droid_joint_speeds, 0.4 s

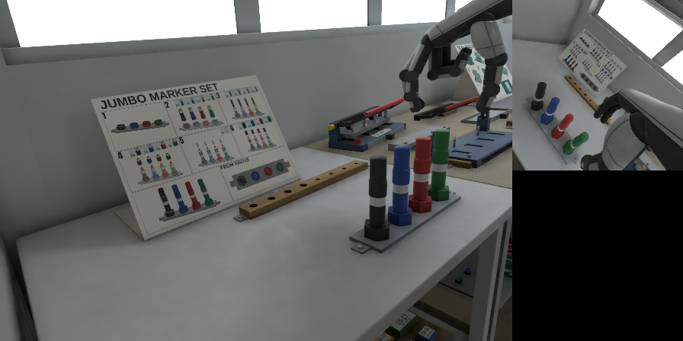R joints 21 -15 112 13 72 -81, 502 -34 1048, 1 2 -100, 87 50 2, 86, tips 21 13 176, 34 121 178, 9 120 178, -14 57 94, -30 55 85. Torso joints 376. Base. Camera 60 553 1167, 87 -37 -32, -42 -90 -10

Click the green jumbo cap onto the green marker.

[0.27, 0.12, -0.42, -0.17, 0.50, -0.25, 0.00, 0.000, -0.054, -0.001, 0.000, 0.047, 0.001, 0.000, 0.054, 0.000, 0.000, 0.000, 0.000, 0.000, 0.000, 0.000, 0.000, 0.000, 0.000, 0.000]
